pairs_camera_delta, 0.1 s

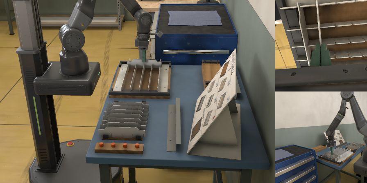R 34 -170 2055, 2 89 45, -9 45 -89, 1. Base. Camera 853, -3 -89 -45

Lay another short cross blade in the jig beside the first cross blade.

position x=+1 y=+9 z=+5 rotation rx=+0.0 ry=+0.0 rz=+0.0 grip=-1 | base forward=+0 left=+0 turn_left=+0.0
